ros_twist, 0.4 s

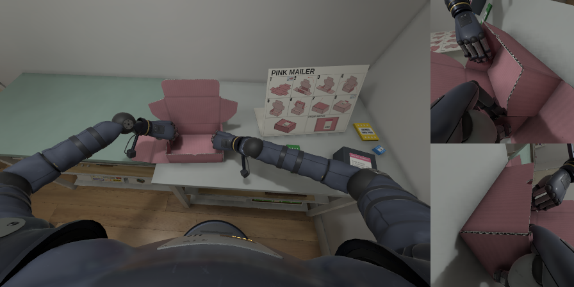R 521 3 829, 66 4 -75, -2 100 4, 4, tips 11 36 124, 20 53 124, 3 55 124, -13 56 122, -28 57 109. L 518 230 846, 41 1 -91, -4 100 0, 0, tips 14 -39 124, 20 -51 125, 5 -51 125, -13 -51 122, -28 -51 109. Base. Head 4 58. Camera 118 4 1457, 53 3 -85, 6 -100 0

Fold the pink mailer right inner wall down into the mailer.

right_twist: {linear: {x: 0.000, y: 0.000, z: 0.000}, angular: {x: 0.00, y: 0.00, z: 0.00}}
right_gripper: {position: 0.000}
right_thumb: {thumb_x: 0.000, thumb_y: 0.000, thumb_z: 0.000}
right_index: {index_x: 0.000, index_y: 0.000, index_z: 0.000}
right_middle: {middle_x: 0.000, middle_y: 0.000, middle_z: 0.000}
right_ring: {ring_x: 0.000, ring_y: 0.000, ring_z: 0.000}
right_little: {little_x: 0.000, little_y: 0.000, little_z: 0.000}
left_twist: {linear: {x: -0.006, y: -0.002, z: -0.006}, angular: {x: 0.00, y: 0.00, z: 0.00}}
left_gripper: {position: 0.000}
left_thumb: {thumb_x: 0.000, thumb_y: 0.000, thumb_z: 0.000}
left_index: {index_x: 0.000, index_y: 0.000, index_z: 0.000}
left_middle: {middle_x: 0.000, middle_y: 0.000, middle_z: 0.000}
left_ring: {ring_x: 0.000, ring_y: 0.003, ring_z: -0.002}
left_little: {little_x: 0.000, little_y: 0.000, little_z: 0.000}
cmd_vel: {linear: {x: 0.000, y: 0.000}, angular: {z: 0.000}}
head: {pan: 0.00, tilt: 0.00}
